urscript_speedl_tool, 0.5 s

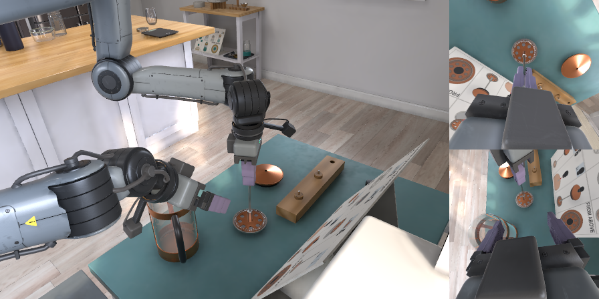R -67 422 508, 43 70 57, 80 0 -60, 94. L 32 487 640, 0 100 0, 22 0 97, 5. Base. Camera 636, -3 53 85, 100 6 0

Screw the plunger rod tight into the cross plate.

speedl(in_tool([0.000, 0.000, 0.000, 0.00, 0.00, 0.00]), a=5) # right
rq_move(0) # right
speedl(in_tool([-0.001, -0.002, -0.010, 0.00, 0.00, 0.00]), a=5) # left
rq_move(254) # left
set_base([0.000, 0.000, 0.000])
